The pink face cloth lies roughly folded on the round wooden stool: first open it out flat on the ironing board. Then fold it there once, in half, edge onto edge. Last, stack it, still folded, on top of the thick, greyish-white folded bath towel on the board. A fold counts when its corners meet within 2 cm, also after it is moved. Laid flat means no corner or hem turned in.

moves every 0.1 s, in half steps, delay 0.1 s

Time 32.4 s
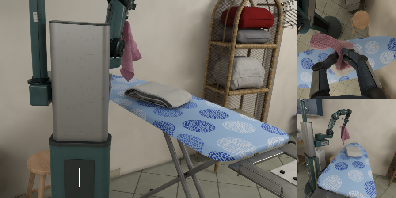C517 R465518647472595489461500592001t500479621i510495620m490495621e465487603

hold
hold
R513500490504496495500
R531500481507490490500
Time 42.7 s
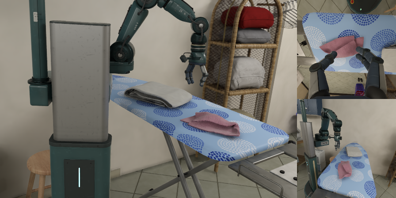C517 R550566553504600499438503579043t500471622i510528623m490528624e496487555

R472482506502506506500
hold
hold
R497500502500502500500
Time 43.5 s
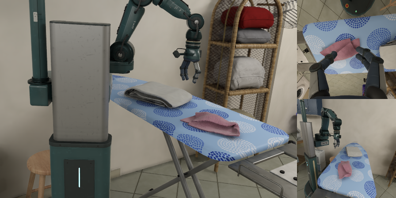C517 R545566556501600498453502588043t500471622i510528623m490528624e492486558

R500538536495550494500
R499542541494556492500
R500544543495558491500
R500544543495560491500
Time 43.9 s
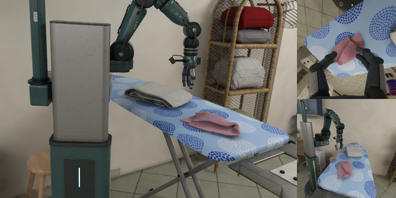C517 R546575565505600493493507599043t500471622i510528623m490528624e495487565

R502544542495562491500
R502544542496560488500
R500544543497560487500
R500544543497560487500
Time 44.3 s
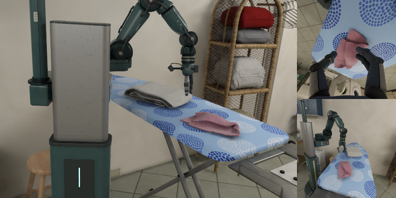C517 R547585574508599487538509592043t500471622i510528623m490528624e500491575

R502544542499560486500
R501544540499558486500
R500540536500552487500
R500534530499546488500
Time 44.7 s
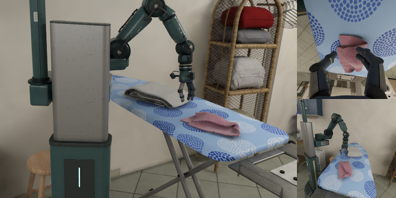C517 R548595583511598482574504568043t500471622i510528623m490528624e504497584

R500524523500534490500
R499514516500522493500
R499506506500512497500
hold
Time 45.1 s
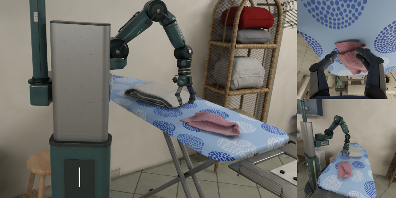C517 R548599586512597479585501553043t500471622i510528623m490528624e505500588

hold
hold
hold
R497500500
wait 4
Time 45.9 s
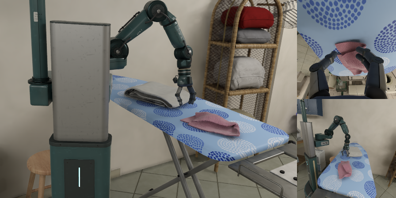C517 R548599586512597480585500553043t500471622i510528623m490528624e505500588

hold
R499498496502510499500
R502500493503522498500
R505502491505534494500
R507502487508546491500
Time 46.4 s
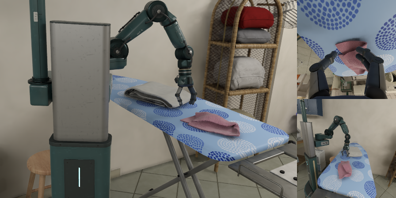C517 R549600585511597480591498542043t500471622i510528623m490528624e506500588

R508502484511556491500
R509502483511562491500
R511504481511564491500
R511504481511566491500
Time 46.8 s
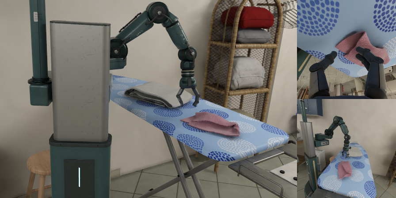C517 R551601581509598484599490493043t500471622i510528623m490528624e508502585

R511502481511566494500
R509502483511564494500
R511504481511564494500
R512504483509564495500
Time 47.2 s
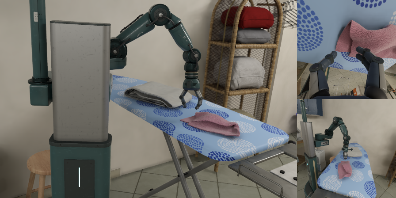C517 R554602578506599488583488445043t500471622i510528623m490528624e510504581

R511504484509566495500
R509502483508566497500
R509502483508566497500
R511504481508566497500
